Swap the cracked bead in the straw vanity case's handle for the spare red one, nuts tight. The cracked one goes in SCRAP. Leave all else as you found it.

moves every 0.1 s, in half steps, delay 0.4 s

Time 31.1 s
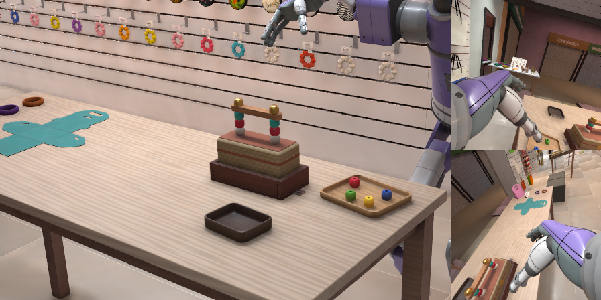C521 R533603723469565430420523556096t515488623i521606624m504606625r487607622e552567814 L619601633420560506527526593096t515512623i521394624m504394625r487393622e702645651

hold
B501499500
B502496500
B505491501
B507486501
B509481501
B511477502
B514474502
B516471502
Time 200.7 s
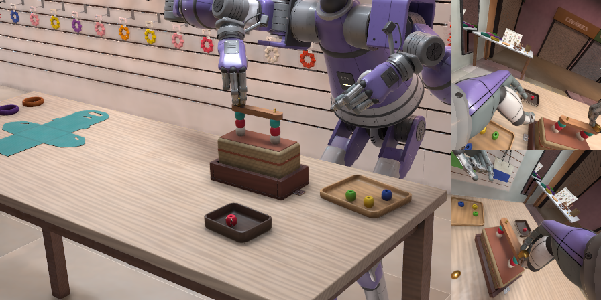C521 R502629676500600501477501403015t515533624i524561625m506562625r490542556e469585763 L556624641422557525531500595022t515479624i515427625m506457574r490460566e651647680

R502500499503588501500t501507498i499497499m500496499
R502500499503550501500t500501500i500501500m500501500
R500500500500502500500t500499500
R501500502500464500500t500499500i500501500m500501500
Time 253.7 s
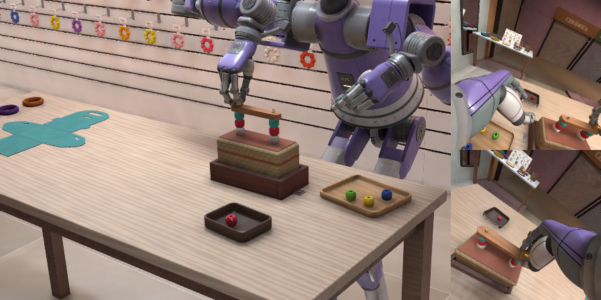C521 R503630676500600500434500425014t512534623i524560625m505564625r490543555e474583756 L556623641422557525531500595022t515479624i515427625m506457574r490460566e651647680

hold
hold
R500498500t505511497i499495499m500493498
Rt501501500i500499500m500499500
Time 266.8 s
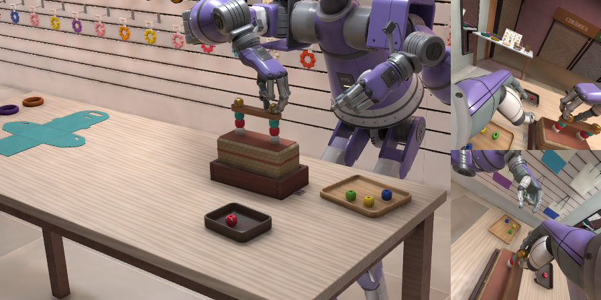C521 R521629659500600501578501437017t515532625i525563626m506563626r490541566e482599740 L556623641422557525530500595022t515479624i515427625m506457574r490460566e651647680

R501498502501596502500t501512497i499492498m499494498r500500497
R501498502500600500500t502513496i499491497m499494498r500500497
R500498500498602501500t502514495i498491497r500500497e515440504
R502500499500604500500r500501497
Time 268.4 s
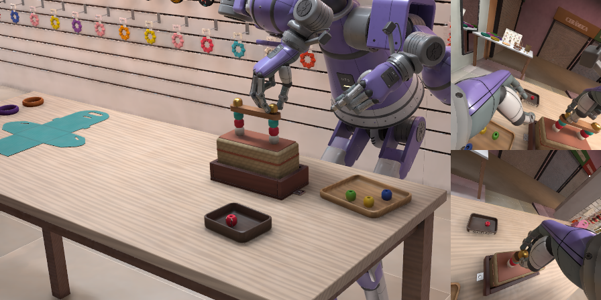C521 R521629659501600500402501479017t514531624i524564625m506562625r490542557e505582729 L556623641422557525531500595022t515479624i515427625m506457574r490460566e651647680

R499500503502386499500t500496500m500504501r500499506
R498500501501386497500m500503500e429536551
R500500500499390498500r500500505
R498500501499390498500
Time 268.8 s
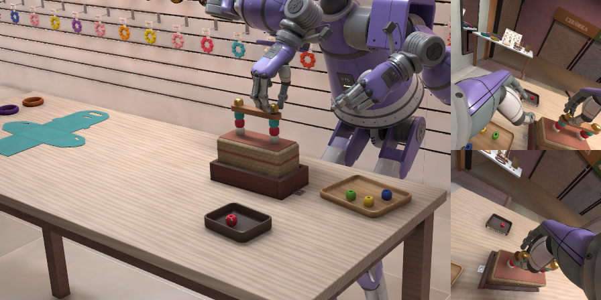C521 R521629659500600500429500430023t515528624i524567625m506565625r490541558e490582738 L556623641422557525531500595022t515479624i515427625m506457574r490460566e651647680

R497500499499396498500
R497500499499396498500t500504500i500495500m500496500r500500501
R499500498499396498500t500510500i500490500m500491500
R499502498499408498500t500503500i499498500m501500500
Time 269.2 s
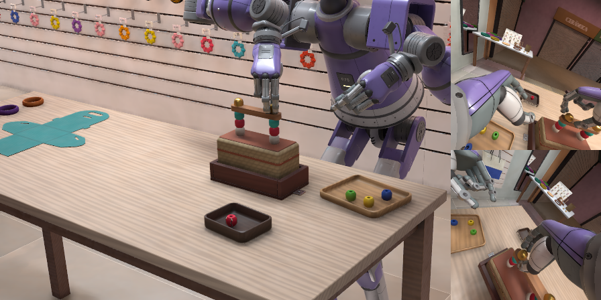C521 R521629660499600501503501400030t515525624i524569625m506569625r490540565e478591746 L556623641422557525531500595022t515479624i515427625m506457574r490460566e651647680

R502502499499442498500t501506498i499497498m500500499r500500498
R500500500500476500500t501510496i499496497m500498498r500500497
Ri499495498r500500497
Rt501508498i499494499m500496499r500500497
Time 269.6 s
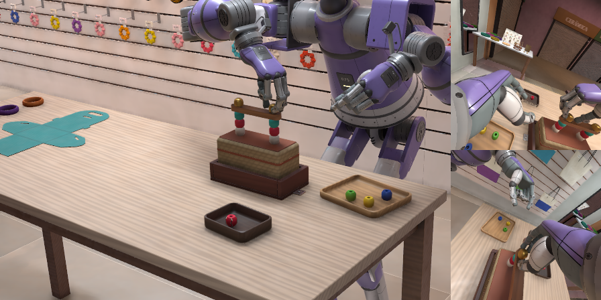C521 R521629659499600501564501423022t515529624i524565626m506565625r490540566e479599743 L556623641422557525531500595022t515479624i515427625m506457574r490460566e651647680

Rt500506499m500498500r500500497
Rt500505499r500500497
Rt500507499m500498500r500501497
Ri499494498r500501497
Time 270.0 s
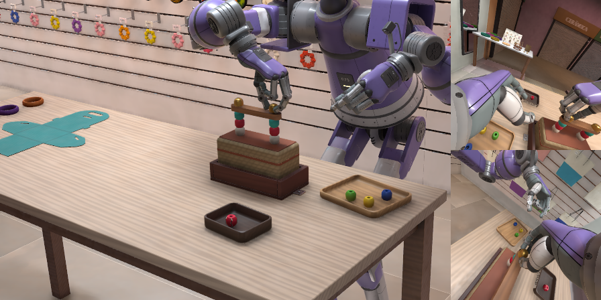C521 R521629659500600501582500443016t515533623i523565625m506563624r490540563e483601739 L556623641422557525531500595022t515479624i515427625m506457574r490460566e651647680

R500500500498520501500t501508498m500497499r500501497e484486517
R500500500498548501500i499493499r500501498
R499500503500574500500
R501498502500590500500t501509497i499492498m500497499r500501499
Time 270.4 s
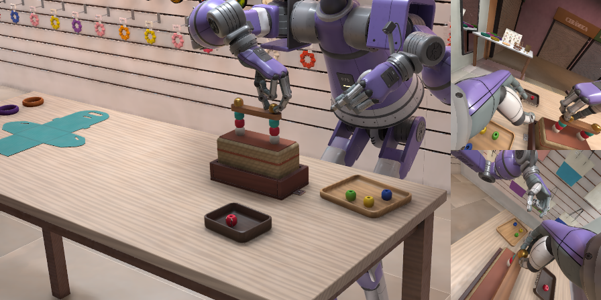C521 R521629659500600501582501443016t515532623i523564625m506563624r490541559e483601738 L556623641422557525531500595022t515479624i515427625m506457574r490460566e651647680

R501500502500598500500t501511497m500496499
R503500501500602500500t501513496i499491497m500495498
R502500499500604500500t502513496
R502500499499610498500
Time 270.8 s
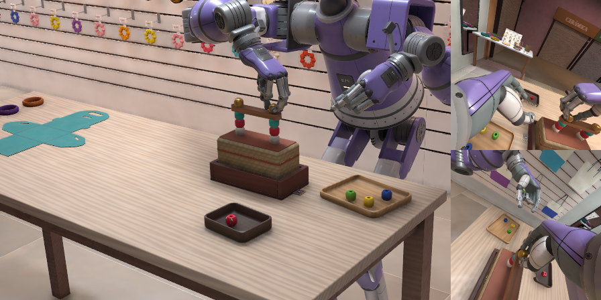C521 R521629659499600500553501416015t515533624i523564626m506562624r490542556e478595745 L556623641422557525531500595022t515479624i515427625m506457574r490460566e651647679

R502498499499614498500e562454458
R501498497500616500500
R501500497501616502500
R502500499500612500500e595492440
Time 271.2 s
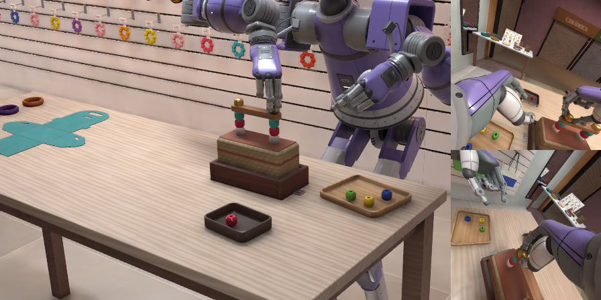C521 R521629660499600501482501402015t514533624i524563625m506561624r490543556e483585744 L556623641422557525531500595022t515479624i515427625m506457574r490460566e651647679

R502500499500596500500t502508498i499495499m500497499
R502500499501556502500t500501500i500499500m500499500
R503500501502512499500t500499500i500501500m500501500
R501500502502470499500t500499500i500501500m500502500
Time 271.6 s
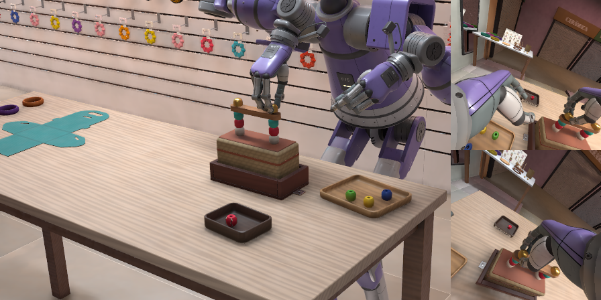C521 R521629659500600500415500447015t514533624i524563625m506561624r490543556e500580732 L556623641422557525531500595022t515479624i515427625m506457574r490460566e651647680

R500500500500436500500t500499500i500502500m500502500
R498502501500410500500t500498500i500503500m500503500e426494545
R498502501500394500500t500497500i500504500m500503500
R498500501501388497500t500497499
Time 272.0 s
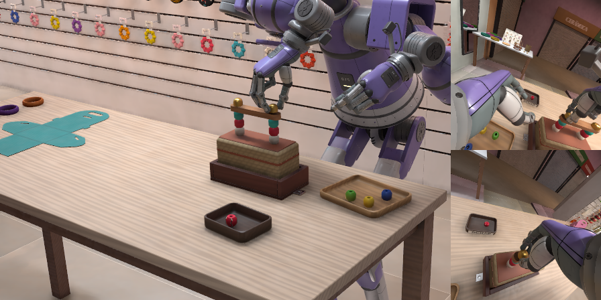C521 R522629659501600500403501475018t514530624i524564626m506562624r490543556e504580730 L556623641422557525531500595022t515479624i515427625m506457574r490460566e651647680

R498500501501388497500r500499502e424534553
R498500501499392498500t501498500i500501500m500502501r500499505
R498500501499390498500r500499505
R498500501499394498500m500502501r500499506
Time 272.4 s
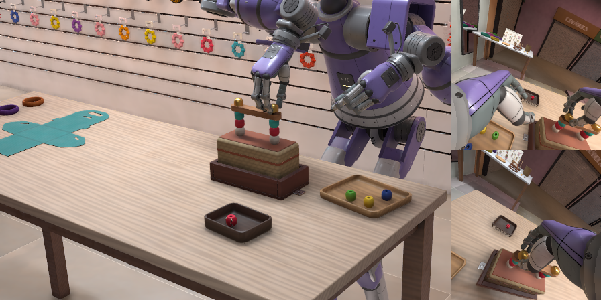C521 R521629659499600501441500419025t514527624i524567626m506566624r490543556e487582740 L556623641422557525531500595022t515479624i515427625m506457574r490460566e651647680

R497500499499394498500t500502501i500496500m500498501r500499506
R499500498499398498500t500507500i500494500m500495500e511544477
R501500497499402498500t500510500i500494500m500494500
R502500499499432498500t500505500i500499500m500494500
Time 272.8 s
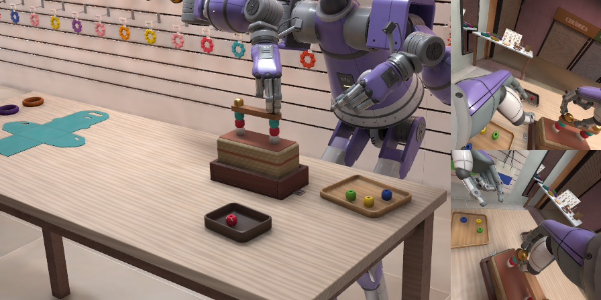C521 R521629660499600501516501401029t515525624i524569626m506568625r490542561e478592746 L556623641422557525531500595022t515479624i515427625m506457574r490460566e651647680

R500502500500470500500t500504500m500499499
R498500501499514503500t501504499i499496499m500498499
R501500502501550502500t501509497i499492498m500495498r500500497
R501500502500578500500i499493498e469468537
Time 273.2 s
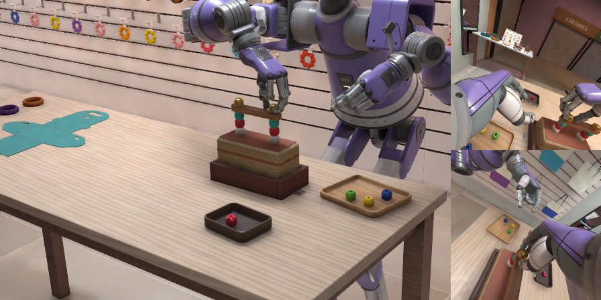C521 R521629659500600500577500436017t515532624i524564626m506563626r490541566e482600740 L556623641422557525530500595022t515479624i515427625m506457574r490460566e651647680

R500500500500592500500t502510497i499493498m500494498r500500497
R500500500500598500500t502512496r500500497
R501500502500602500500t502513495i499493498m499494497
R502500499498606501500t502514495i498492498r500500497e532440489
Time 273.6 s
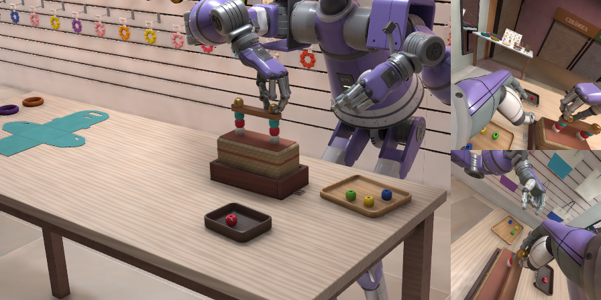C521 R521629659499600501564501423015t514533624i524563626m506562625r490541564e479597744 L556623641422557525531500595022t515479624i515427625m506457574r490460566e651647680

R502500499498612501500r500501497
R502498499500612500500
R501498497500612500500r500501497e581468447
R500498496500610500500e586492440
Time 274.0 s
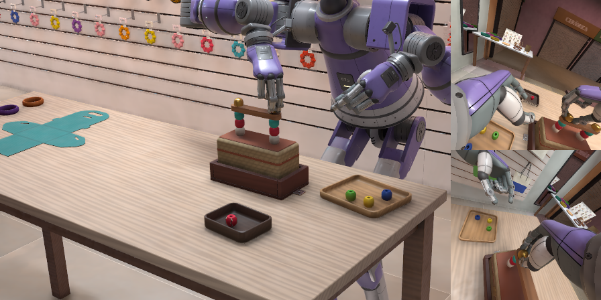C521 R521629660500600501497501400014t515533624i524563625m506561625r490541561e481585745 L556623641422557525531500595022t515479624i515427625m506457574r490460566e651647680

R501500497500610500500
R503500501500588500500t501507498i500496499m500497499
R503500501500548500500t501500500i500500499m500499500r500500501
R500500500500502500500t500499500i500501500m500501500
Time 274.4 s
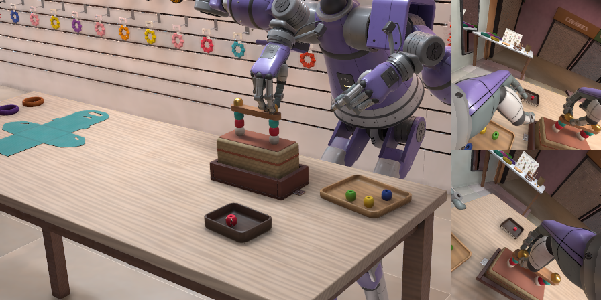C521 R521629659500600501425500434014t515533624i524563626m506561625r490542557e497579735 L556623641422557525530500595022t515479624i515427625m506457574r490460566e651647680

R498500501500462500500t500499500i500502500m500502500
R498500501500430500500t500499500i500502501m500503500
R498500501502406499500t500498500i500503500m500503500
R498500501502392499500t500496500i500505500m500505500r500499503e414512556
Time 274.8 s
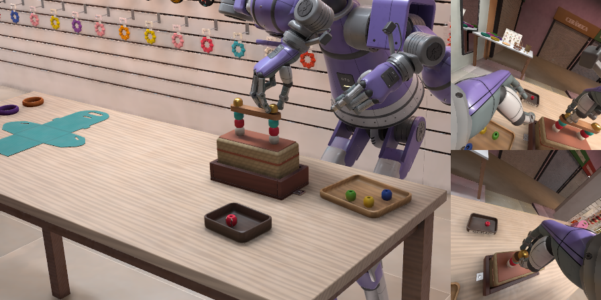C521 R521629659500600500402500480016t514532624i524563626m506562625r490542556e506581729 L556624641422557525531500595022t515479624i515427625m506457574r490460566e651647680

R498500501499386498500t500495500r500499505
R501500502499388498500t500497500i500502500m501503500r500498506
R500500500499390498500r500499505e443542542
R498500501499390498500
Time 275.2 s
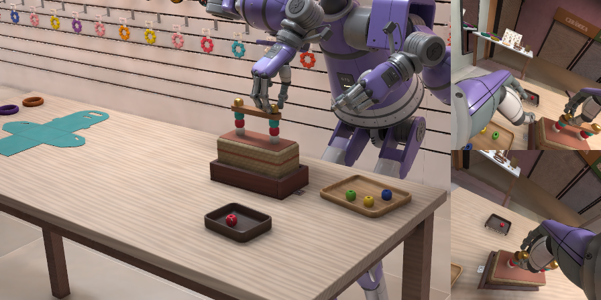C521 R521629659500600501421500439022t515529624i524565626m506564625r490542557e495581735 L556623641422557525531500595022t515479624i515427625m506457574r490460566e651647680

R497500499499394498500r500500502
R497500499499396498500t500504500i500495499m500497500
R499500498499398498500t500509500i500494499m500491500
R499500498499404498500t500510500i500495500m500490500
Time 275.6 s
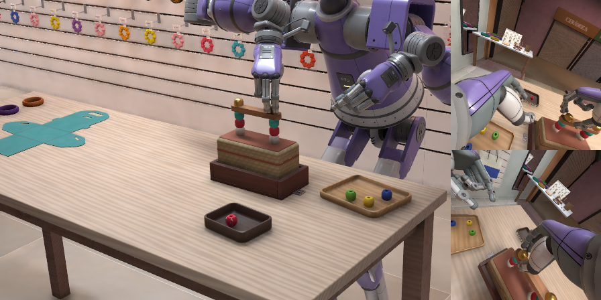C521 R521629659499600501490501400030t515525624i524569626m506569625r490540564e480588745 L556623641422557525531500595022t515479624i515427625m506457574r490460566e651647680

R502502499500436500500t500504500i500501500m500495500
R500502500500472500500t500499500i499500500m500499500
Rt501506498i499497499m500497498r500500499
R501500502t501512496i499493498m499494497r500500497
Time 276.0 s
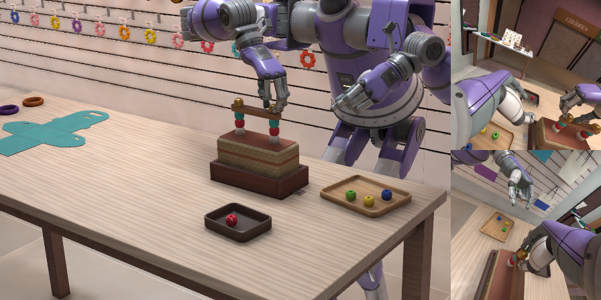C521 R521629659500600500568500427019t515530624i524565625m507563625r490540566e481600741 L556623641422557525530500595022t515479624i515427625m506457574r490460566e651647680

Rt501512496
Rm500494498r500500497
R500498500498506501500i499494499m500494498r500500497e493488508
R500498500498530501500e482486518
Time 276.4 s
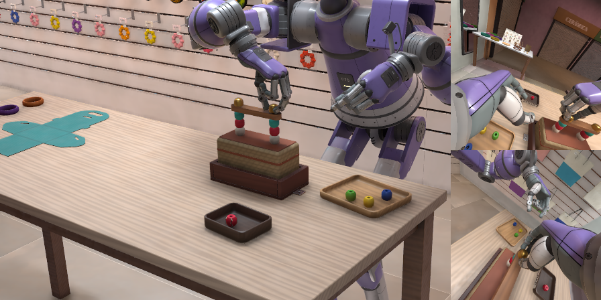C521 R521629659500600500582500443016t515532624i523565625m507562625r490540565e483601739 L556623641422557525531500595022t515479624i515427625m506457574r490460566e651647680

R500498500501556502500r500501497
R500500500500580500500
R500500500500596500500t501514496i499493498m500493497r500501497e482452531
R500498500500602500500m500494497
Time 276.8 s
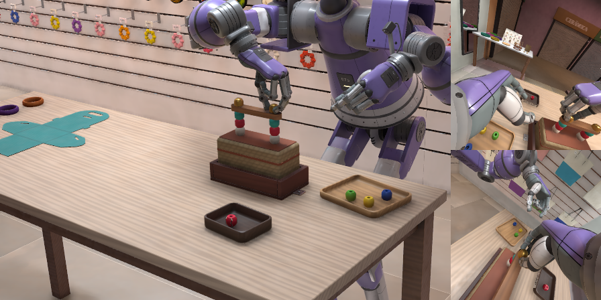C521 R521629659500600500579500439015t515533624i524564625m506561625r490540561e481600741 L556624641422557525531500595022t515479624i515427625m506457574r490460566e651647680

R502498499500602500500i499493498r500501498
R502498499499604498500
R502498499499610498500
R502498499500612500500e570458452
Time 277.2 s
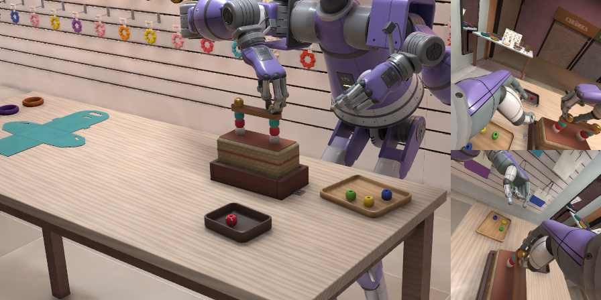C521 R521629659499600501530501405014t515533624i524564625m506560625r490541558e478591746 L556624641422557525531500595022t515479624i515427625m506457574r490460566e651647680

R504498498501614502500
R501498497501614502500
R502500499500610500500t503513496i499494498m500494498r500501499e594498442
R503500501500580500500t501506498i500497499m500497499
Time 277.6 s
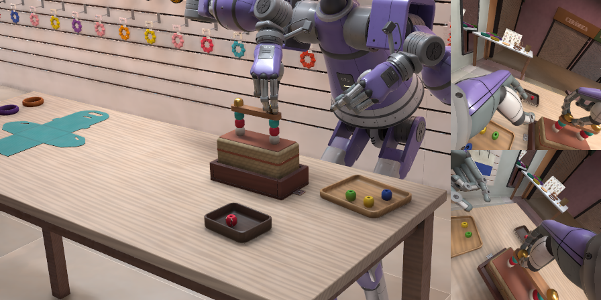C521 R521629660500600501454501411014t514533624i524563625m506560625r490542556e488582740 L556623641422557525531500595022t515479624i515427625m506457574r490460566e651647680

R503500501501540502500t500499500i500501500m500501500r500499500
R502500499502494499500t500499500i500501500r500499501
R500500500502458499500t500499500i500502500m500502500
R500500500500424500500t500498500i500502500m500502500e436492538
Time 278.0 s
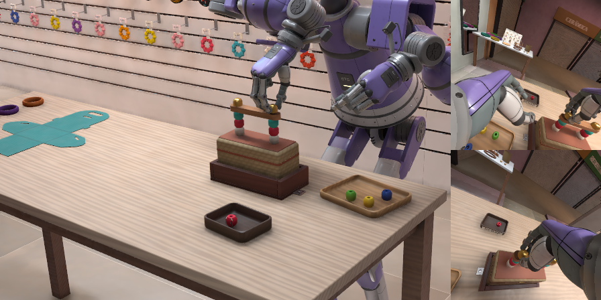C521 R521629659500600500405500470014t514533624i524563625m506561625r490543556e505580729 L556624641422557525530500595022t515479624i515427625m506457574r490460566e651647680

R498500501500402500500t500497500i500504500m500504500
R497500504500392500500t501495500i500504500m500505500r500499504e412514557
R499500503501388497500i500502500m500505500r500499505
R499500503501386497500m500503500r500499506e430536548
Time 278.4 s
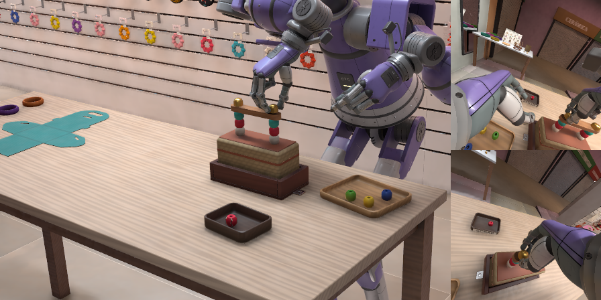C521 R521629659500600501406500466019t513530624i524565625m506562625r490542556e503580730 L556623641422557525531500595022t515479624i515427625m506457574r490460566e651647680

R498500501499390498500t501500500r500499505
R497500499499390498500r500499504
R497500499499396498500
R499500498499398498500t500505500i500496500m500495500
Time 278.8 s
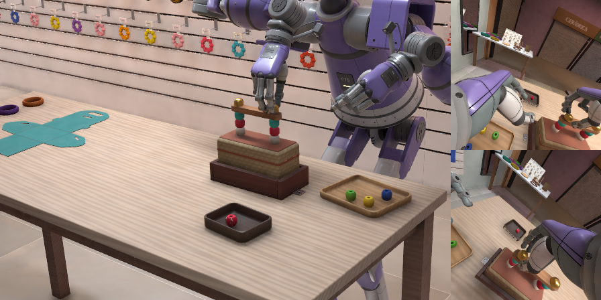C521 R521629659499600501465501406029t514525624i524569625m506568625r490541561e483585744 L556623641422557525531500595022t515479624i515427625m506457574r490460566e651647680

R499502498500398500500t500510500i500490500m500489500
R499502498499410498500t500504500i499499500m500498500e531526460
R500502500499446498500i499501500m500500499
R500500500500490500500t500503499i499497499m500498499
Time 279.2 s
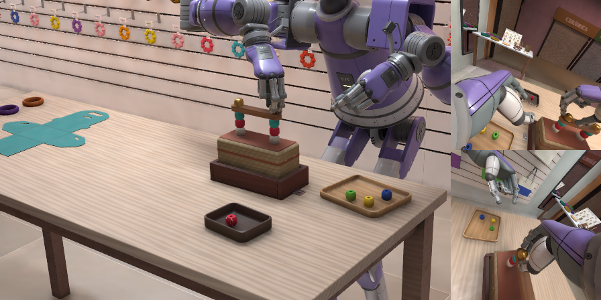C521 R521629659499600500542501409029t515525624i524568625m506569625r490540565e478596745 L556623641422557525531500595022t515479624i515427625m506457574r490460566e651647680

R500496500501530502500t501510497i500492498m500493498r500501498
R498500501501560502500t502515496i499490498m499491498r500500497
R501500502498584501500t502515496r500500497
R501498502498598501500r500500497
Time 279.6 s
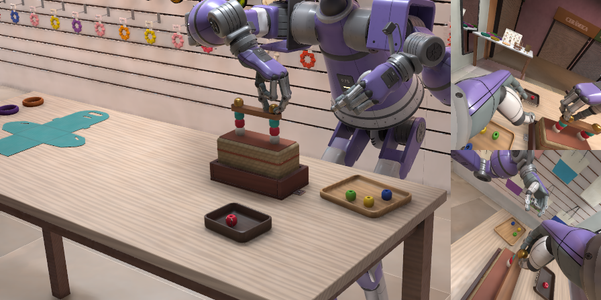C521 R521629659500600500581500441020t515530624i523566625m506564625r490540565e482600740 L556624641422557525531500595022t515479624i515427625m506457574r490460566e651647679

R501500502500600500500r500500497
R502500499500604500500m500494497e521438498
R502500499499608498500r500501497
R502500499499610498500
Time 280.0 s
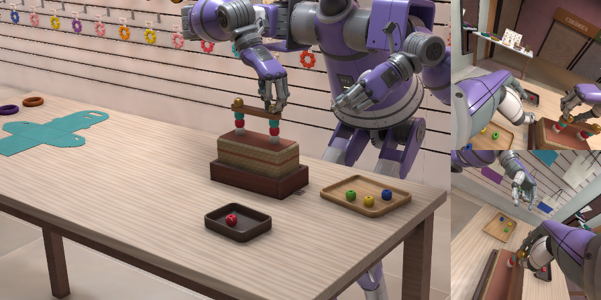C521 R521629659499600500544500410014t515532624i524563626m506560625r490540562e478593746 L556623641422557525531500595022t515479624i515427625m506457574r490460566e651647679

R504500498500614500500e575462449
R503500496500614500500i499492497r500501498
R501500497500610500500e585506438
R501500497502606499500t502512496i499494498m500496498
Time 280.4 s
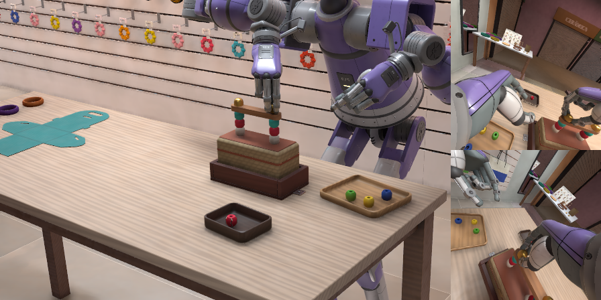C521 R521629660500600500470500405014t515532624i524563626m506560625r490541559e485582743 L556623641422557525531500595022t515479624i515427625m506457574r490460566e651647680

R502500499502574499500t501504499i499498500m500498500r500500501
Rt500499500i500501500m500501500r500499501
R501500502500484500500i500501500m500501500
R501502502500450500500t501499500i500502500m500502500
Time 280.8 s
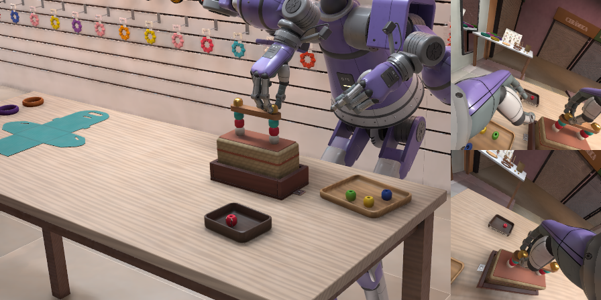C521 R521629659500600500409500458014t514532624i524562625m506560625r490542556e503581730 L556623641422557525531500595022t515479624i515427625m506457574r490460566e651647680

R500500500502422499500t501498500i500503500m500502500
R498500501502400499500t500496500i500505500m500505500r500500501e420500551
R498500501500388500500t500495500m500505500r500499505
R499500503499388498500t500497500m500504500r500499506
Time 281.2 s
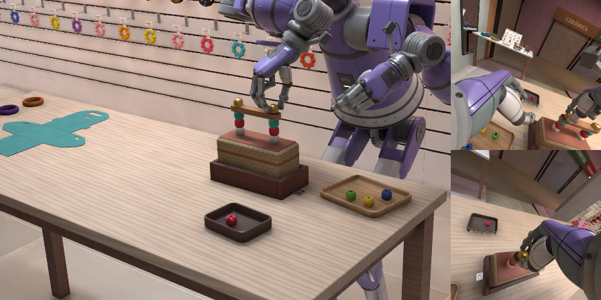C521 R521629659500600500405500468018t514530625i524563625m506562625r490541557e501581731 L556623641422557525531500595022t515479624i515427625m506457574r490460566e651647680

R500500500501390497500m501502500r500500506
R498500501501392497500m501501500e451544536
R498500501499392498500r500500502
R497500499499396498500t501502500i500499500
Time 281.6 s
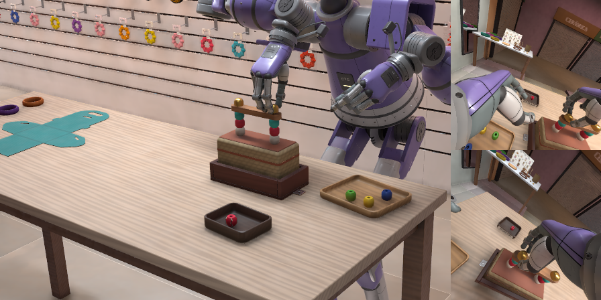C521 R521629659499600501451500413028t514525625i524568625m506567625r490540561e485584742 L556623641422557525531500595022t515479624i515427625m506457574r490460566e651647680

R496500497499396498500t501506500i500494500m500494500r500500501
R499502498499398498500m500490500
R502500499499416498500t500505500i500494500m500495500
R502500499500454500500t500504500i500500499m500501500
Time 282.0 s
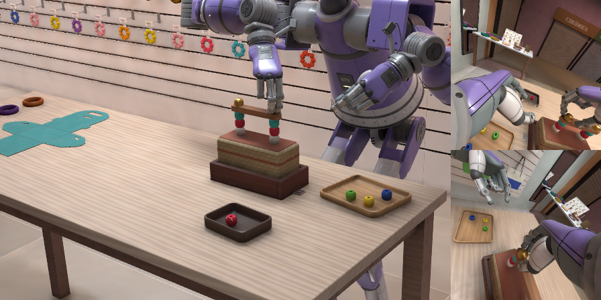C521 R521629660499600501528501404029t514525625i524569626m507568625r490540565e478595746 L556623641422557525531500595022t515479624i515427625m506457574r490460566e651647680

Rt500502500
R498500501500498500500t500505498i499495499m500496499r500500499
Rt501510497i499492499m499492498r500500497
Rt500506498i499493499m499494499
